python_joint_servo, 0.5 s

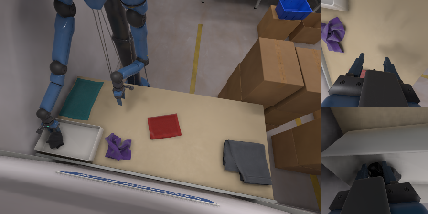R joints 12 45 26 -3 -53 165, 710 -353 32, 31 -10 -95, -7 99 -13, 44. L joints -19 -6 127 -5 -107 -73, 415 123 163, 26 0 -96, -96 0 -26, 58. Torso joints 745. Base. Camera 876 501 1186, -41 -7 -91, -18 98 0
right.servo_j([0.201, 0.786, 0.462, -0.051, -0.920, 2.871])
right.gripper.move(0.044)
left.servo_j([-0.324, -0.101, 2.219, -0.088, -1.864, -1.282])
left.gripper.move(0.058)
torso.move(0.745)
base.move(0.000, 0.000, 0.000)

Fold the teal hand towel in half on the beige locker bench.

right.servo_j([0.204, 0.620, 0.898, -0.043, -1.189, 2.853])
